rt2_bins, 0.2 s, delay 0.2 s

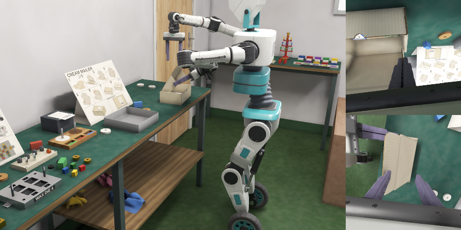R 539 -21 262, -1 0 -100, 100 1 -1, 68. L 486 85 134, 85 5 -52, -9 100 -5, 2. Base. Camera -223 2063 696, 32 -88 -34, -94 -35 1

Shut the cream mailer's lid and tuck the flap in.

0 118 128 117 128 128 128 120 128 128 128 128 128 128 255 128 128 128
